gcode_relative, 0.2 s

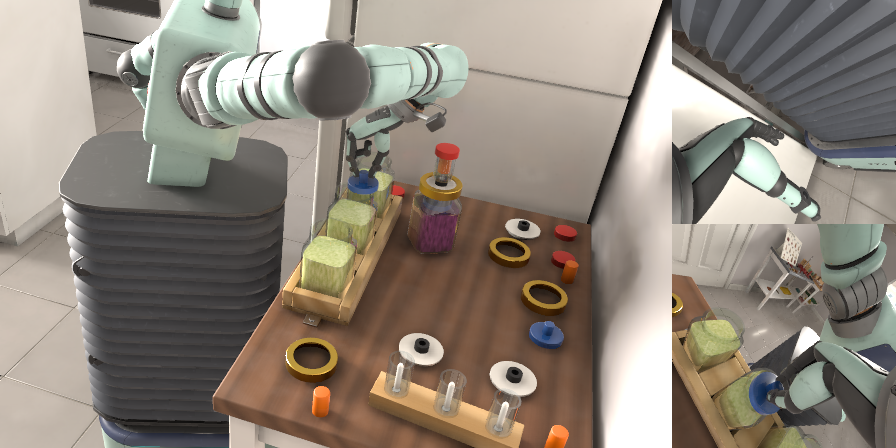R 319 -254 995, 1 -1 -100, -99 10 -2, 4, tips 13 27 104, 13 51 106, 5 37 53. L 53 285 513, 0 0 -100, -65 76 0, 81, tips 13 10 103, 18 -89 104, 3 -89 105. Base. Camera 183 -1212 1521, 9 83 -55, 100 -5 8

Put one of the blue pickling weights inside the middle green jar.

T1 G91 G1 X-7.6 Y2.7 Z-1.6 A0.0 B0.0 C0.0 S0.0
